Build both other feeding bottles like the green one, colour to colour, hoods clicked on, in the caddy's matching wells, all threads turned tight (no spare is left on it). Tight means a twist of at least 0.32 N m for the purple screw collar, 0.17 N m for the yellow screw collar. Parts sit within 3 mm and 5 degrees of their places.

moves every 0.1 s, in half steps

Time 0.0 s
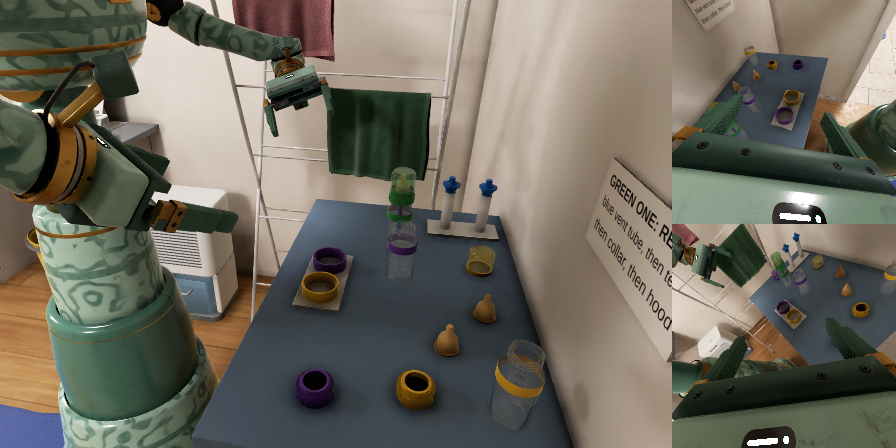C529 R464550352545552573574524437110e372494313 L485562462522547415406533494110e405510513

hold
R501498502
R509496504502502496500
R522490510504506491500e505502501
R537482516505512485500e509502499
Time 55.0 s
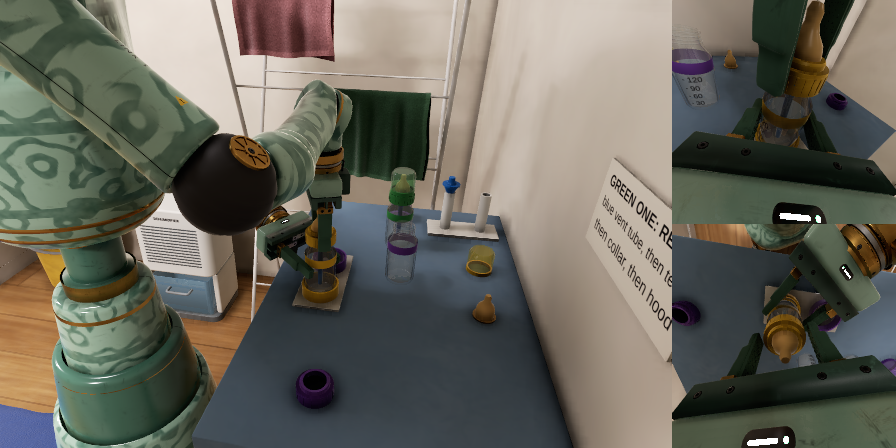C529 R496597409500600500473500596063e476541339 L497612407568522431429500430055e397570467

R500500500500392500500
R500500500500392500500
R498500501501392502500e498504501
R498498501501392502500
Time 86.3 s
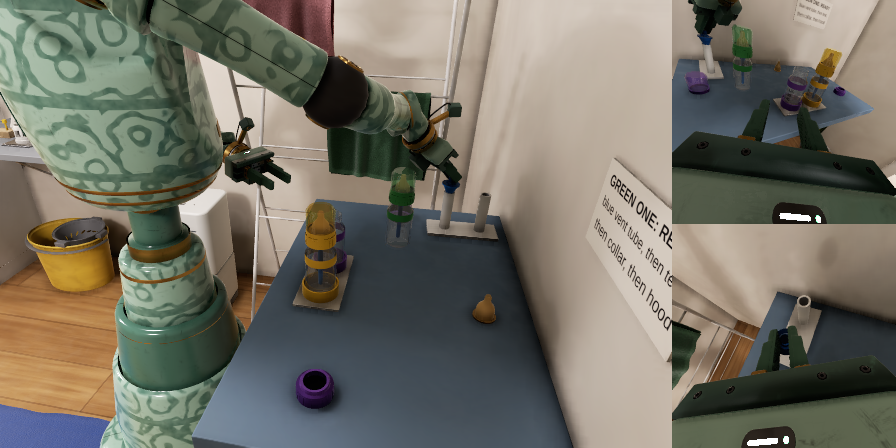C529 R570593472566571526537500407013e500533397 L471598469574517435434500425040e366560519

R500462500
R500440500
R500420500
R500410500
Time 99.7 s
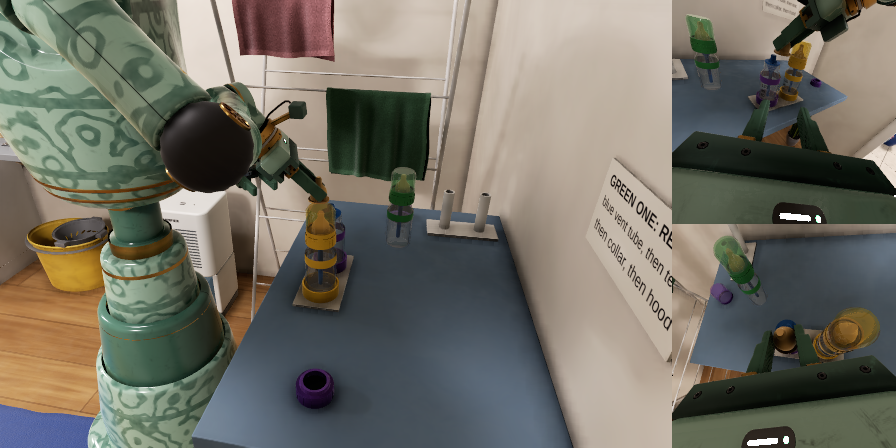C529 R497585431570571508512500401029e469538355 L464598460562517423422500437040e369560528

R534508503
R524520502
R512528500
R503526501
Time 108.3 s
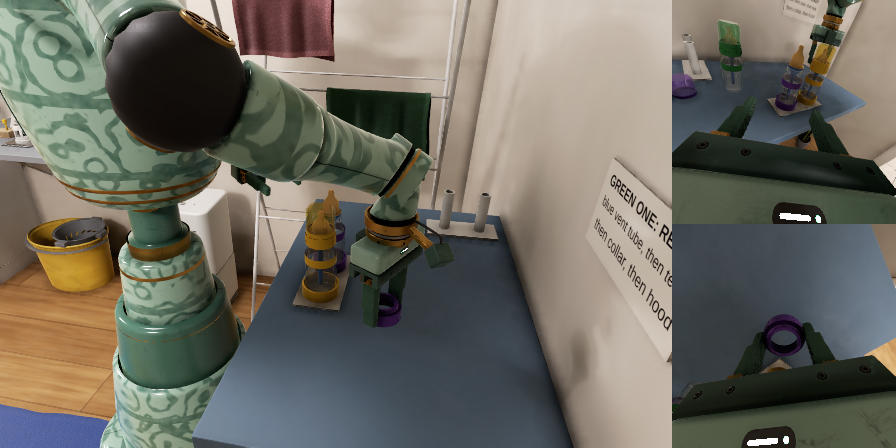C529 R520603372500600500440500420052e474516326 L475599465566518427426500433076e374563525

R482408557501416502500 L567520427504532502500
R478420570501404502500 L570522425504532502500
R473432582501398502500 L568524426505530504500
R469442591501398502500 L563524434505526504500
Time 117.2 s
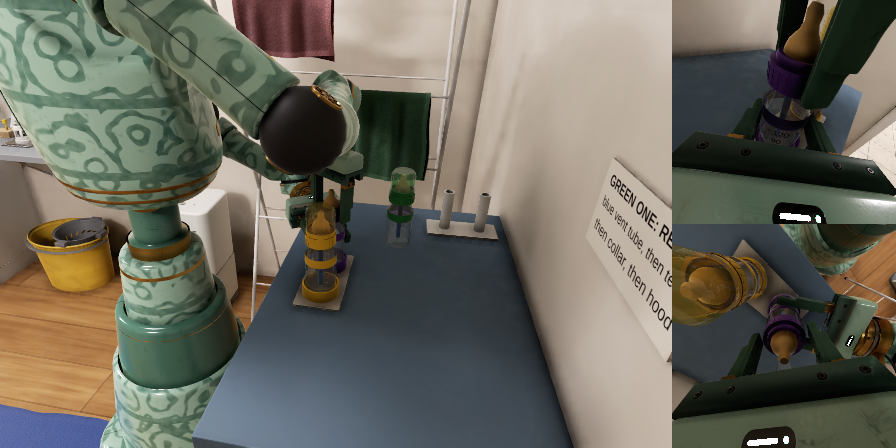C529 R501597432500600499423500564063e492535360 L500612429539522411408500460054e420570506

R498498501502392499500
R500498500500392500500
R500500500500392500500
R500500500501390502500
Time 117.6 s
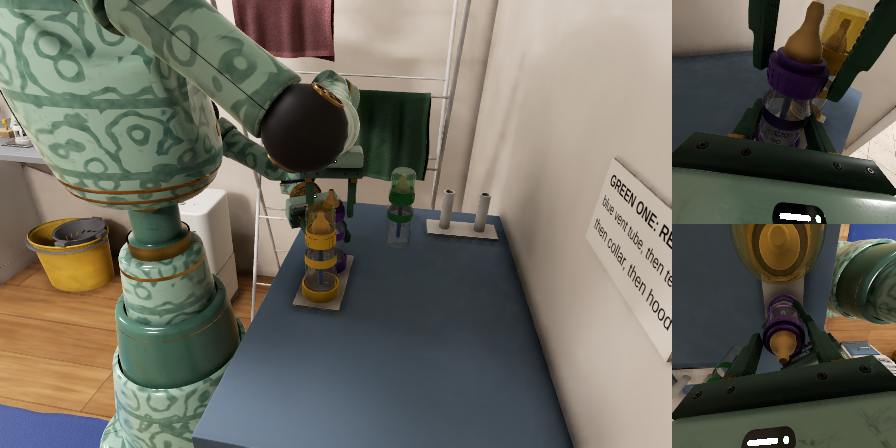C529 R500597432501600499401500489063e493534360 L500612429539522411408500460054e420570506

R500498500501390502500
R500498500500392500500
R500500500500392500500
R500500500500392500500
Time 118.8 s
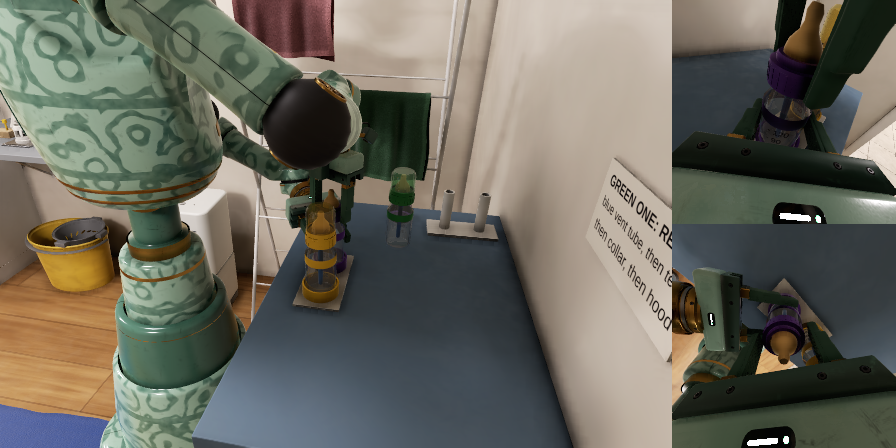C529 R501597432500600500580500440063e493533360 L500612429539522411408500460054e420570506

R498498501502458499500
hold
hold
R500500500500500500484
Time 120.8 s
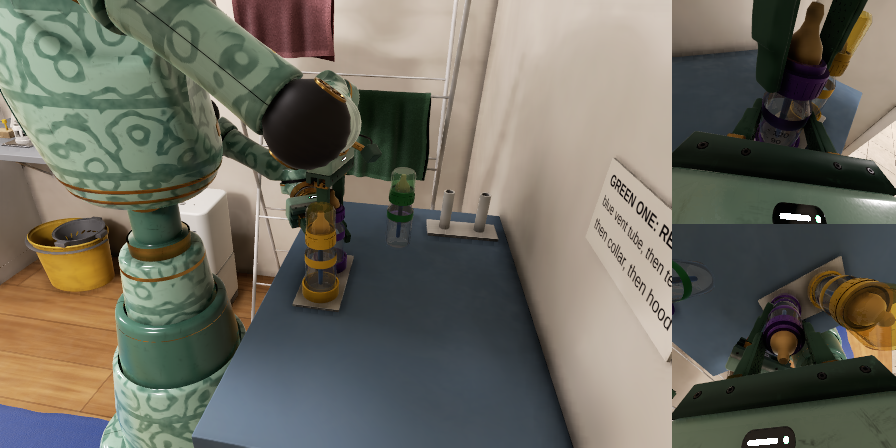C529 R501597432501600500450501413052e493533360 L500612429539522411408499460054e420570506

R497502499498604501500
R497502499498604501500
R497502499498604501500
R500502500499604503500
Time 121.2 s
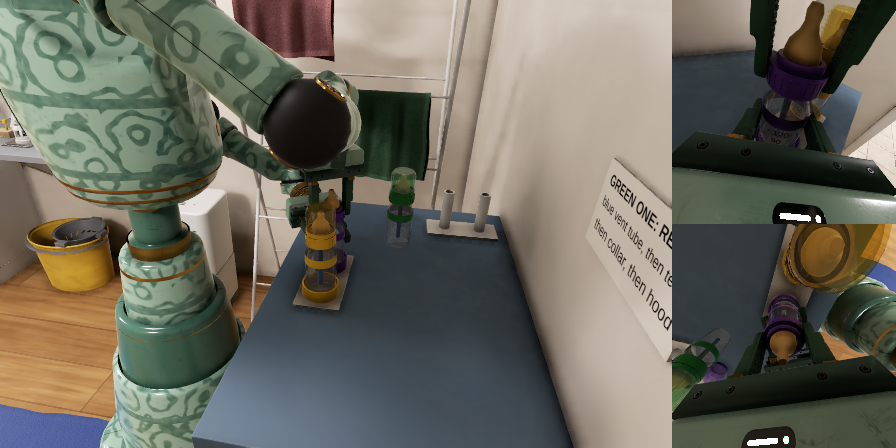C529 R501597432502600500404502472052e494533360 L500612429539522411408499460054e420570506

R500502500499604503500
R498502501499604503500
R498502501501604502500
R498500501501604502500
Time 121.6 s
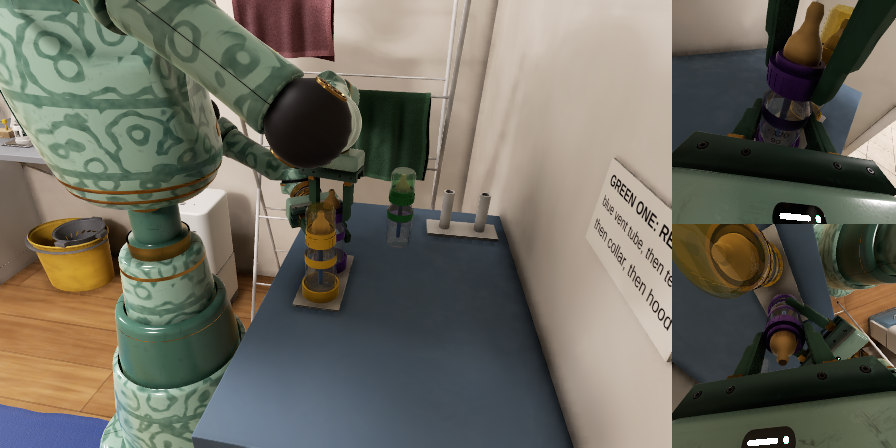C529 R501598432501600499412501547052e494533360 L500612429539523411408499460054e420570507

R498500501501604502500
R498502501501604502500
R498502501501606502500
R500500500500492500500 L500500500500500500500
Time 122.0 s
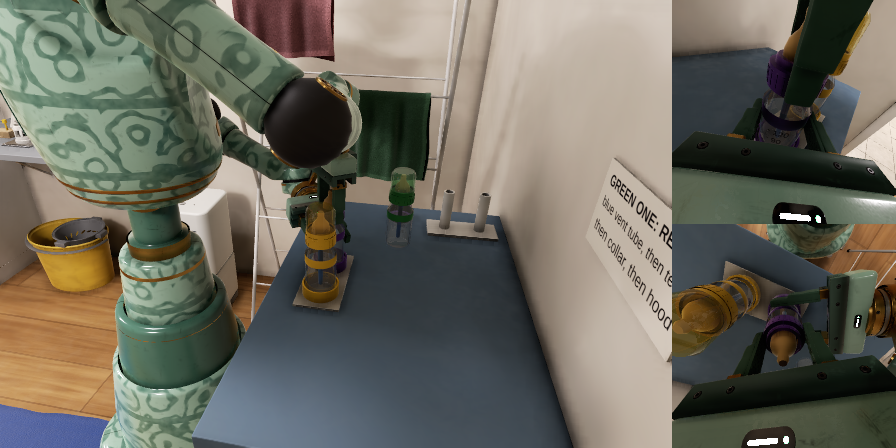C529 R500598432500600499467501594053e494533361 L500612429537523410408500462054e421570507

hold
hold
hold
hold
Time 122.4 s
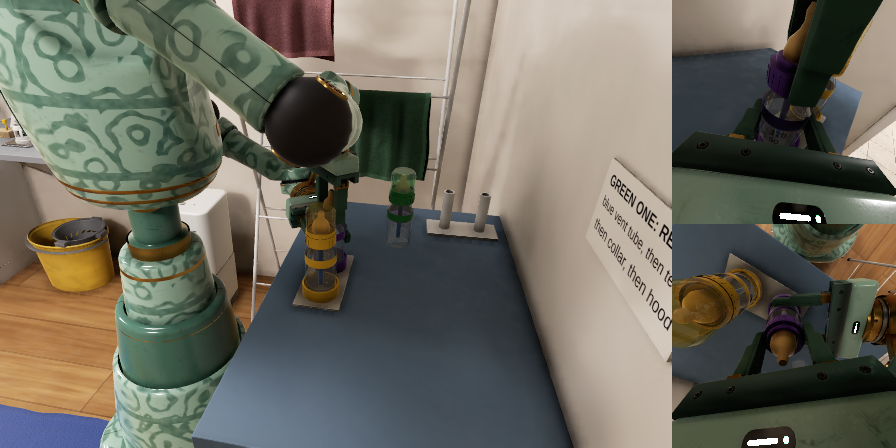C529 R501598432501600499448501586052e494533361 L500612429539523411408500460053e420570506

R500500500500520500500
R500500500499540498500
R500500500499534498500
hold
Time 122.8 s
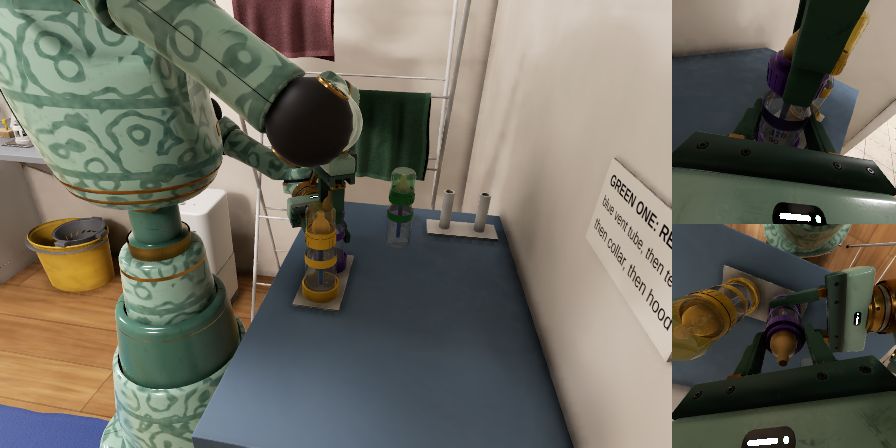C529 R500598432501600499464501593052e494533361 L500612429536522410407500463053e421569507

hold
R502498499500504500511 L500500500501496502519
hold
R500500500 L500500500500496500500
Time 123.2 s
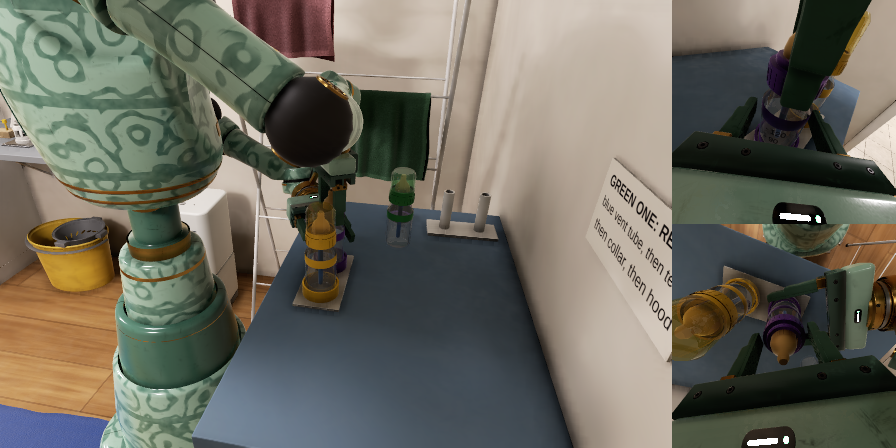C529 R501598432500600499465501594063e494533360 L500612429537523410408499462072e421569507

hold
R497498499499498498500 L500498500
R498490501500486500500
R500480500500468500500 L499500503
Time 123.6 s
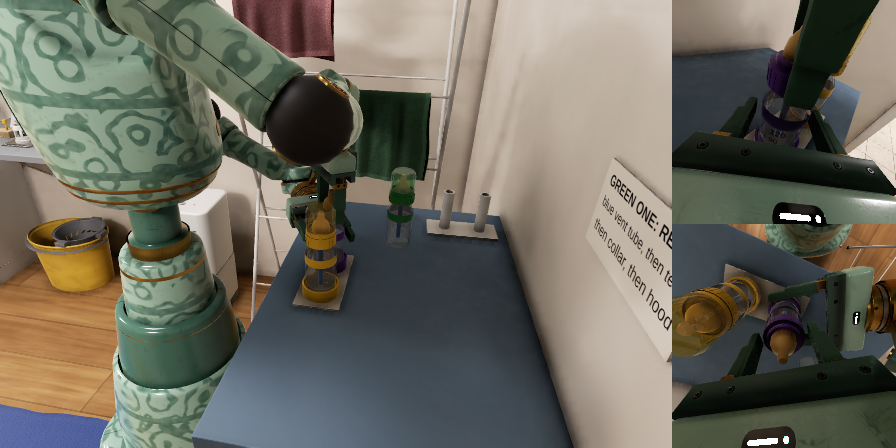C529 R501596432501600499459501591063e494532361 L500612429538523410408499461072e420570507

R500466500500442500500 L494496513
R500452500500420500500 L487492526
R505446504499408498500 L476482551500498500500
R509446511499404494500 L469472571500492500500
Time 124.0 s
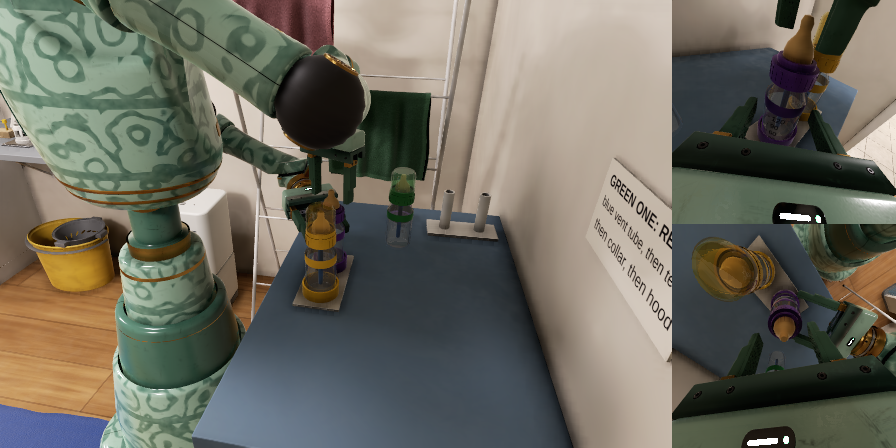C529 R501586432503600499415503552063e497527360 L497609437539523411409499460072e416570513

R525460532498404485500e514494524 L468462581497472499500
R544476553497406474500e512510541 L470456584495452496500
R559490570494408469500 L466458593495440496500
R566496580491410468500 L463466600495438496500
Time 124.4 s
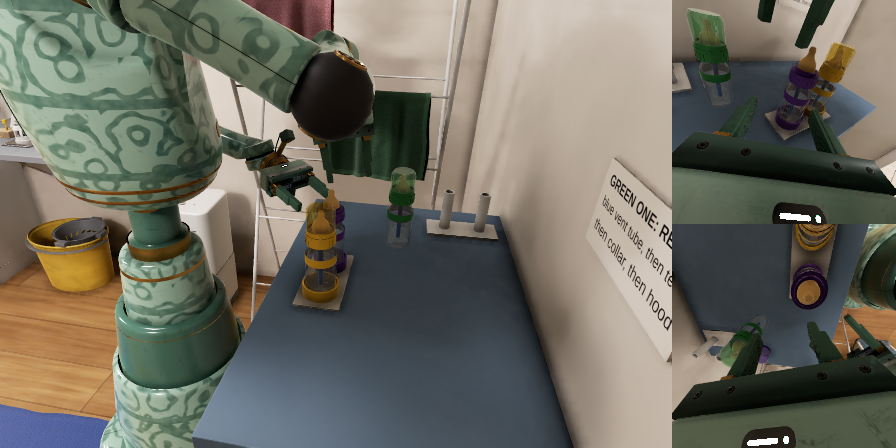C529 R511582444520598503403520486063e500528368 L490601455567521429428500431072e394569522

R570504586486414467500 L461476601495440496500
R572510590483418466509 L462486595495446496468
R572516590478422466500 L470494572498462497500
R571522588477424467500 L480498546499478498500
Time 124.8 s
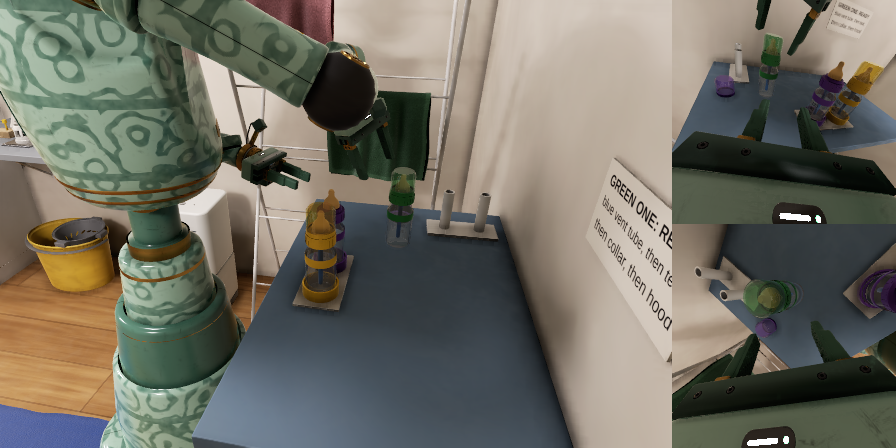C529 R527584463540592506435533431072e502530385 L483598472587518454453500412040e370564513

R570532586471424466500 L492500523500490500500
R567542581468426465500 L498500508
R563556577464426461500e489496585
R555566568461428460500
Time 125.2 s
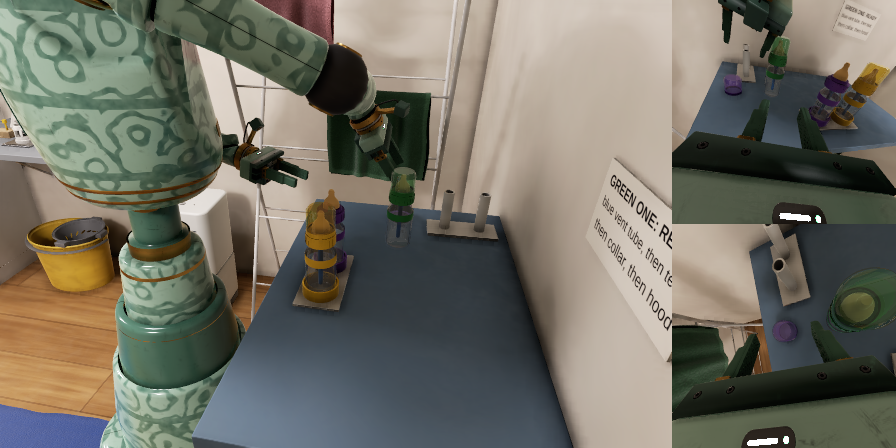C529 R540595479558581510490519402072e501529403 L482598474588518456455499410040e367563511

R542574552465440467500
R529578534473456476500
R515562519484474484500
R506540506492486491500
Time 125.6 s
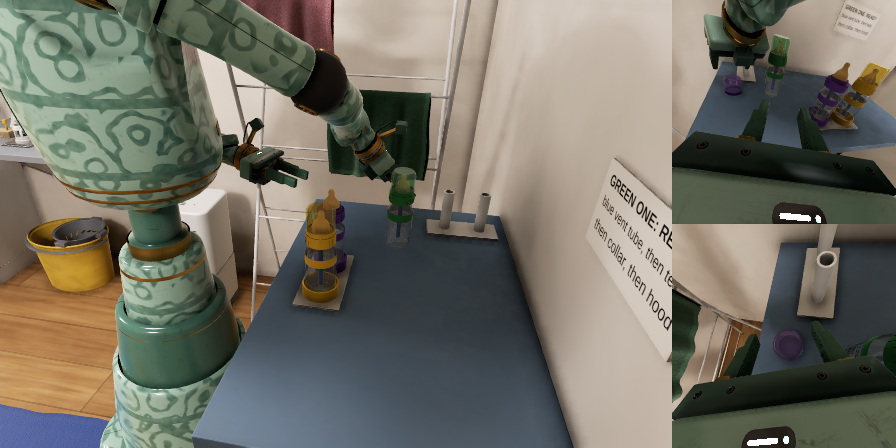C529 R546608486567574513519500402072e494533416 L482598474588518456455499410040e367563511

R500522500497494495500
hold
R500500500500500500500
hold
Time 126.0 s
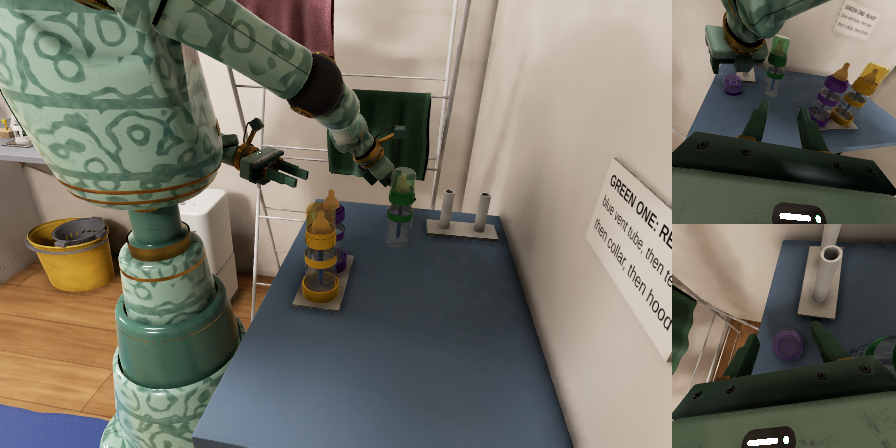C529 R546610486567573513520499402072e492534418 L482598474588518456455499410040e367563511

hold
R497506499502502499500
R496518500503504501500
R496538500
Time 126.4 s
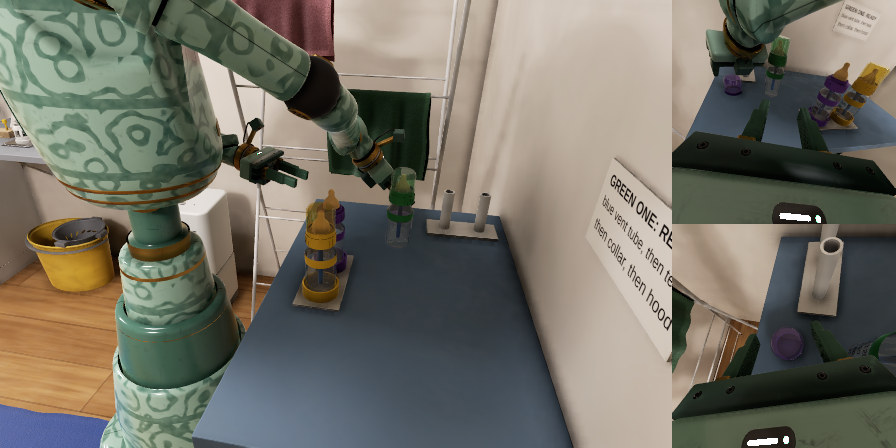C529 R546613486567573513519500402072e491535419 L482598474588518456455499410040e368563511

R496552500
R497548499
R498534501
R500516500
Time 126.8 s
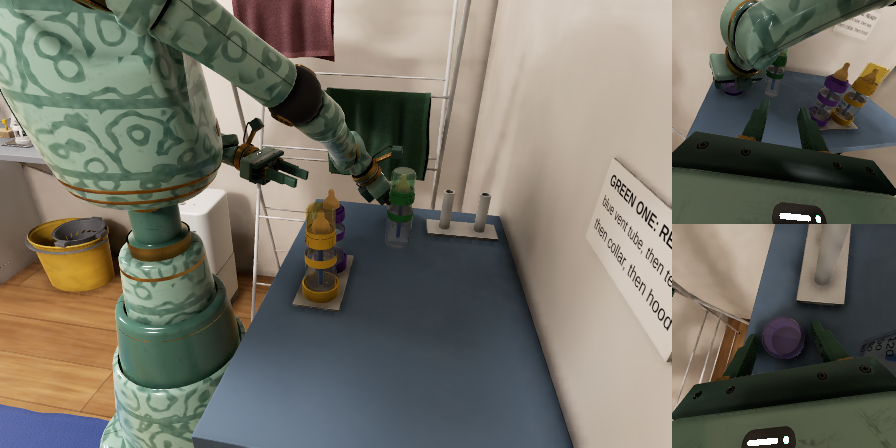C529 R545622486567573513519500402072e484540425 L482598474588518456455499410040e368563511

hold
hold
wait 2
R500500500500500500474
hold
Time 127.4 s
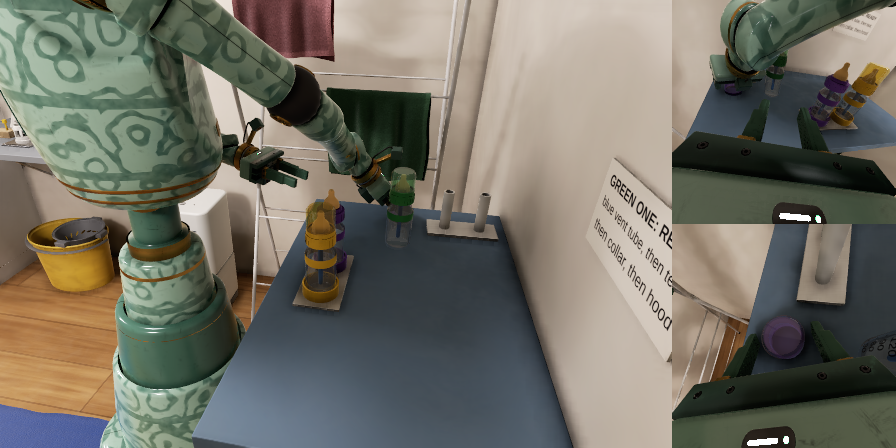C529 R545622486567573513519500402071e484540425 L482598474588518456455499410040e368563511

hold
hold
R499496498
R499484498
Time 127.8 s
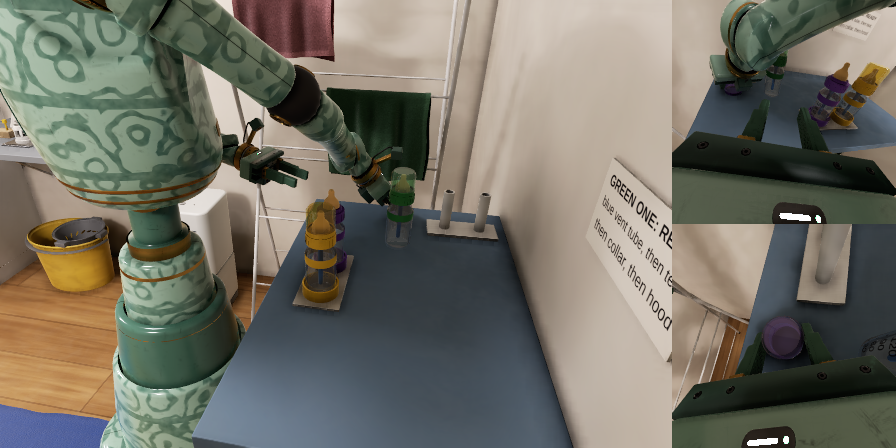C529 R545622486567573513519500402049e484540425 L482598474588518456455499410040e368563511

R500468500
R499440498
R497414495500502500500e555460452
R493398488e557452447
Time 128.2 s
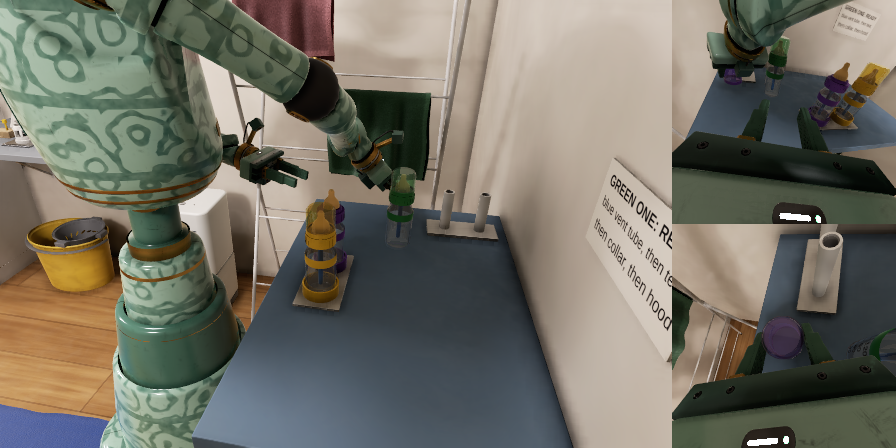C529 R545610486567573513518500402049e493535417 L482598474588518456455499410040e368563511

R486394480500502500500e550454446
R477394467500504500500e542460441
R466402457497506499500e535466441
R456416443497506499500
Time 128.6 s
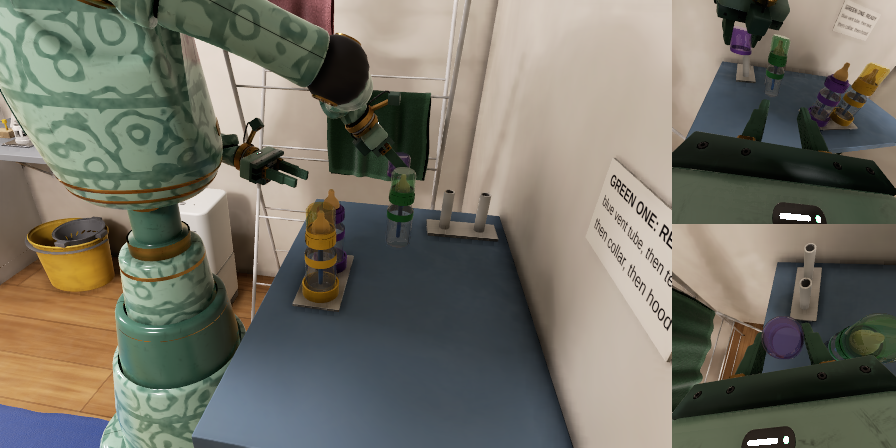C529 R540588479568573511516500401049e502526404 L482598474588518456455499410040e368563511

R450430432500506500500
R442444423500508500500
R435462415498508501500
R433478412498508501500
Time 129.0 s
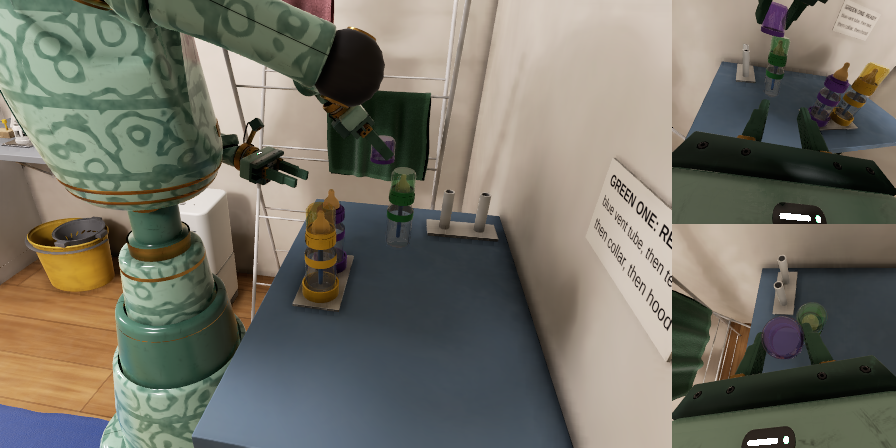C529 R528576464568573508512501401049e505524389 L482598474588518456455499411040e367563511

R432490410498508501500
R432500410497508499500
R430506411497508499500
R432508414498506501500
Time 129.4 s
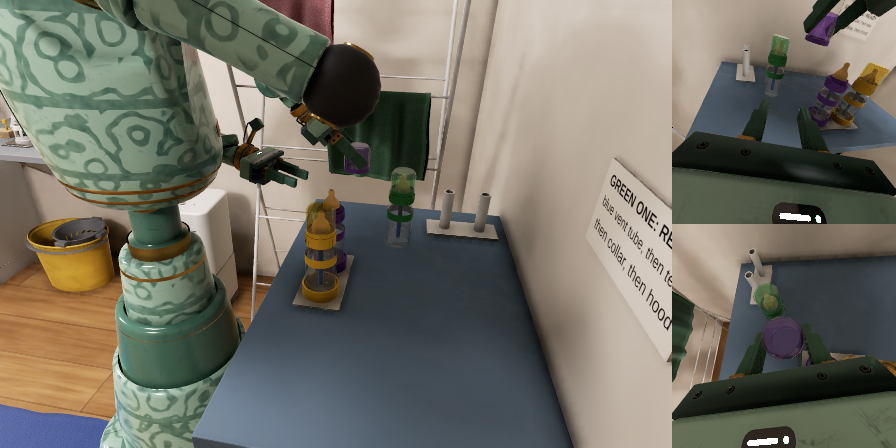C529 R513575445569573505507500400049e502527375 L482598474588518456455499411040e368563511

R439508422500506500500
R455508441
R472506463
R487504482498502501500
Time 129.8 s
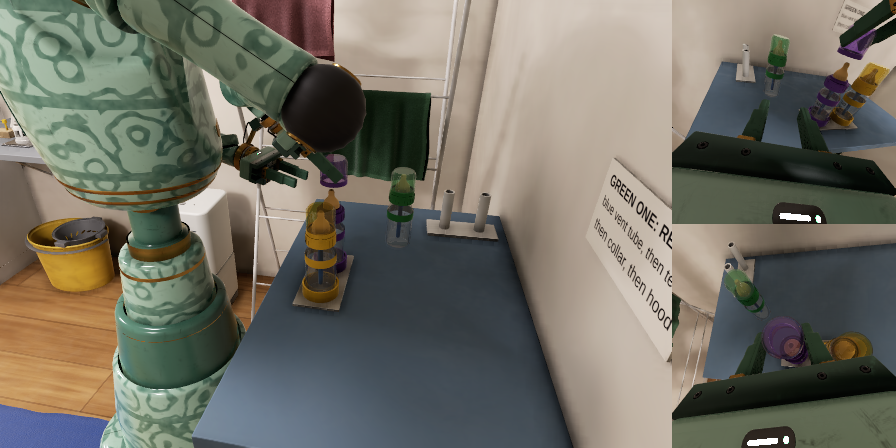C529 R503576432569572504504501400049e497531366 L482598474588518456455500411040e367563511

hold
hold
hold
R499510503
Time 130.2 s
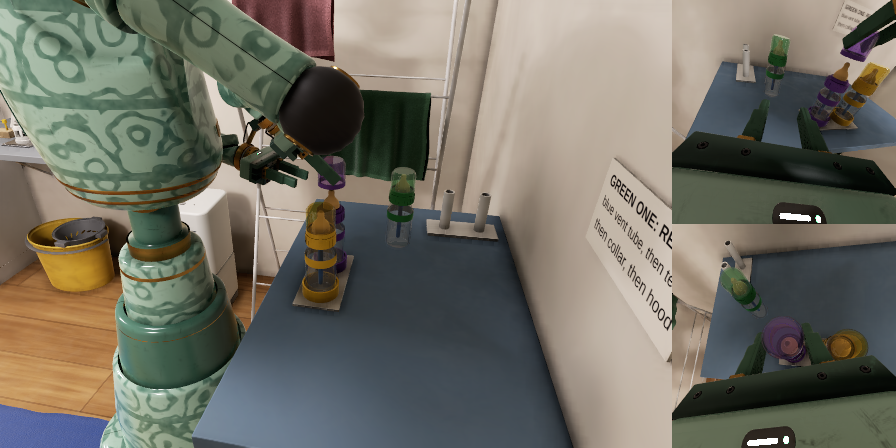C529 R503576432568573503504500400049e497531365 L482598474588518456455499410040e367563511

R499520503
R499534503
R498542501500500500493
R499542498
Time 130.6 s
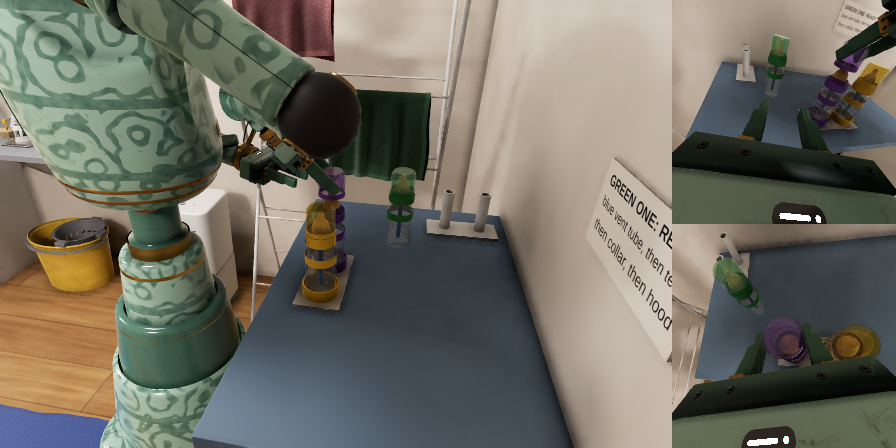C529 R503583432569573503503500400049e496533366 L482598474588518456455499410040e367563511

R499534498e500502504
R500526500500500500504e501500506
R498518501e500500504
R497516499
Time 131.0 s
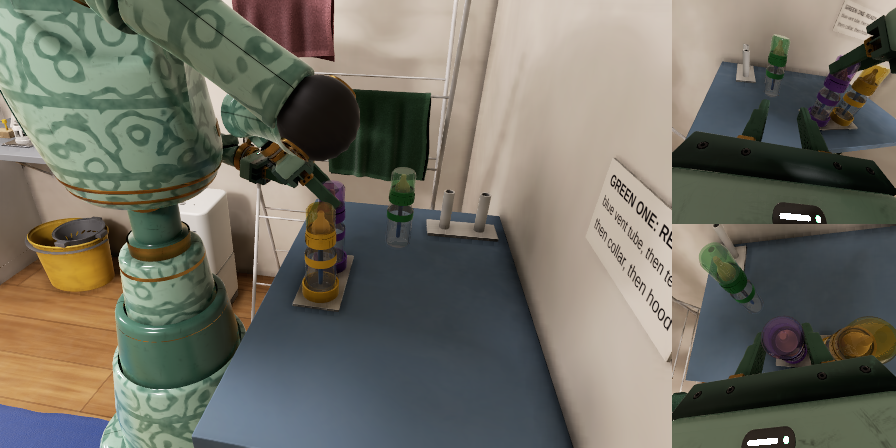C529 R503589432569573503504500400050e496533367 L482598474588518456455499410040e368563511

R499516498
R499516498
hold
hold
R502508499
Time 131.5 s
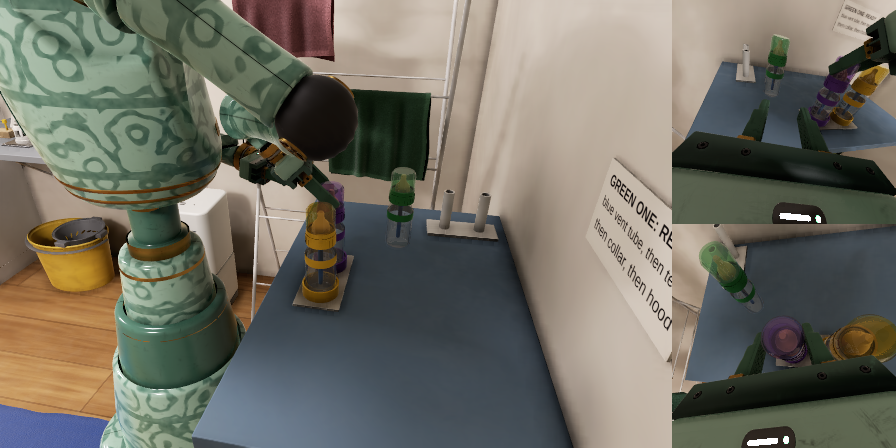C529 R502589432569572503504500400050e496534367 L482598474588518456455499410040e368563510

R502502499
R502500499
R500500500500500500514
hold
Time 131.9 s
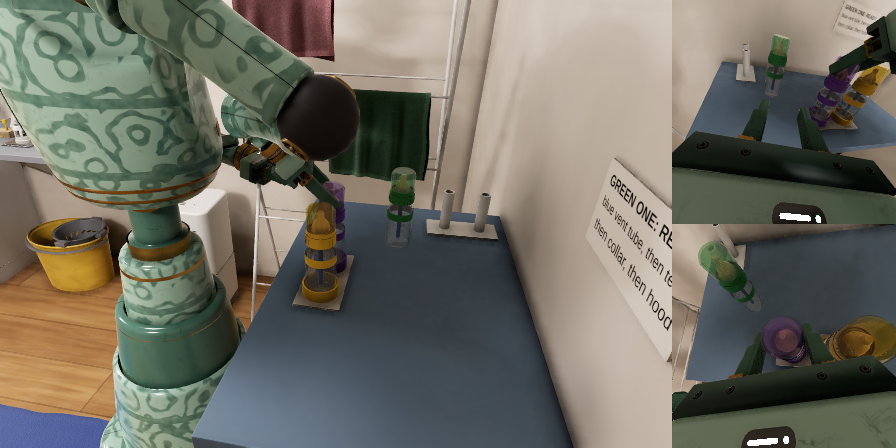C529 R503589432569573503504500400058e496533367 L482598474588518456455499410040e368563511

hold
hold
R500496500
R500486500
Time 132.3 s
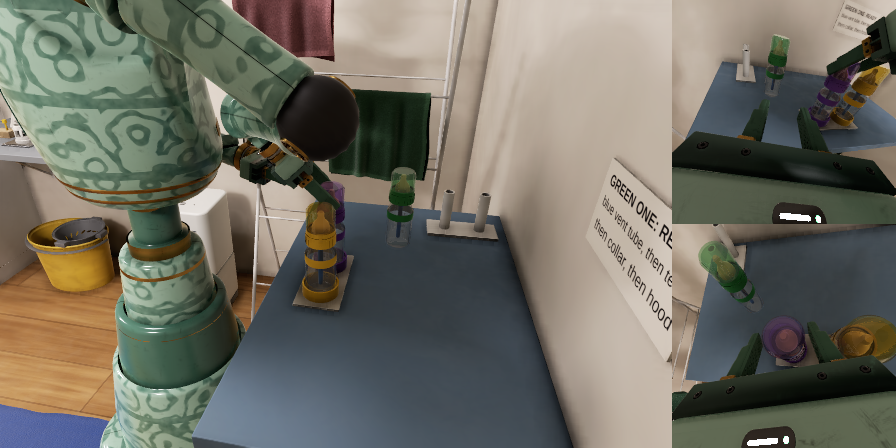C529 R502589432569573503504500400064e496533367 L482598474588518456455499410040e368563511

R500470500
R500448500
R500432500
R500440500
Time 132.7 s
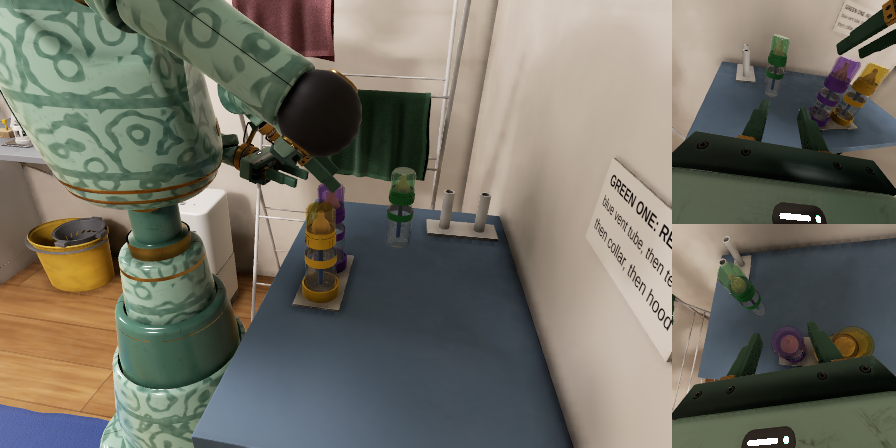C529 R502577432569573503504501400064e497532366 L482598474588518456455499410040e368563511

R500460500
R500480500
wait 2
R500500500
R502498499
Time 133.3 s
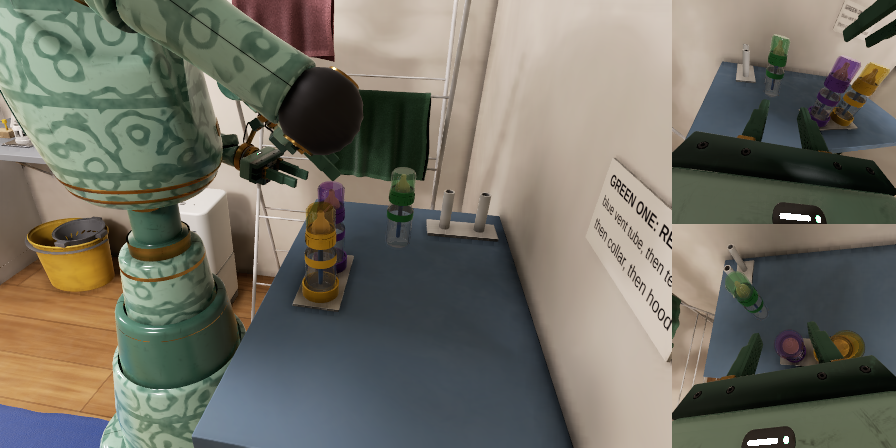C529 R502574432569573503503500400064e497531366 L482598474588518456455499410040e368563511

R507486500
R513470499
R524450498e519462494
R532436495
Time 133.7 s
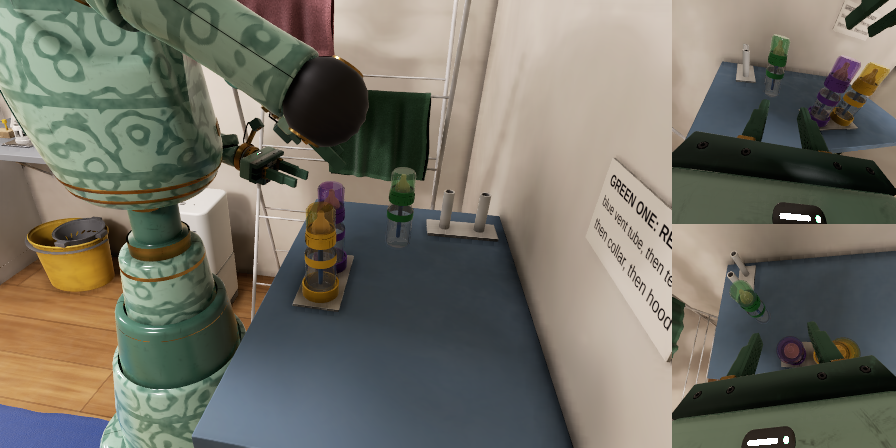C529 R505568432569573503503500400064e499527365 L482598474588518456455499410040e368563511

R529444497
R520460498
R511480498
hold
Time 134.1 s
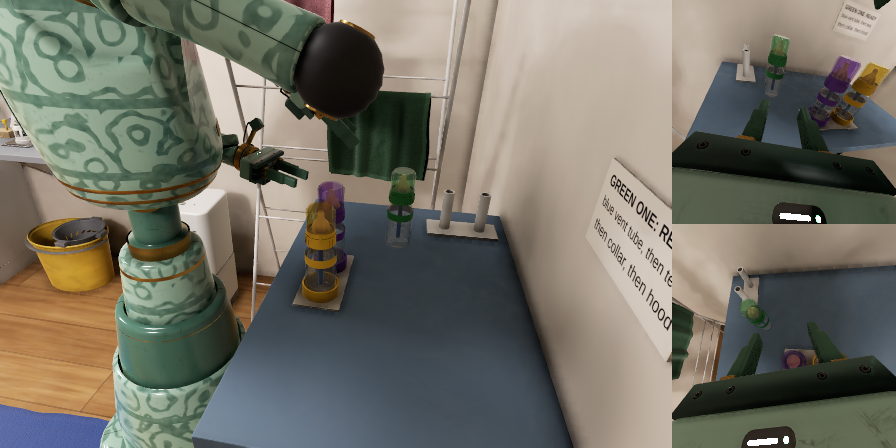C529 R510559431569573503503500400064e502520364 L482598474588518456455499410040e368563511

R500500500
hold
hold
hold
